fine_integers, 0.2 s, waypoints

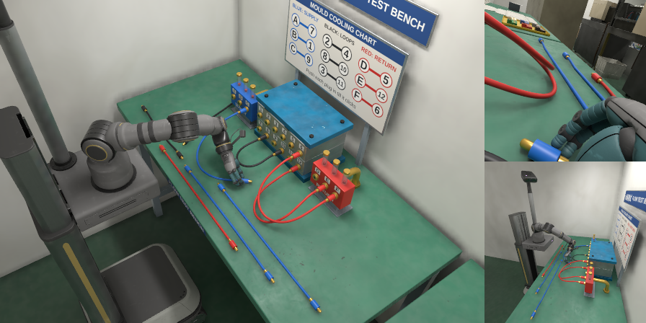R 465 -155 14, 31 -39 -87, -62 -77 12, 22, tips 14 21 104, 20 55 105, 5 56 105. Base. Camera -99 -1032 1190, 38 58 -72, 84 -55 0
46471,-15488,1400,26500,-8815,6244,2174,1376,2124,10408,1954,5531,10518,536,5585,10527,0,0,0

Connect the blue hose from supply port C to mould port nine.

46450,-15602,1209,26470,-8817,6208,896,1258,3020,10403,1951,5212,10483,536,5085,10527,12,-3,-1
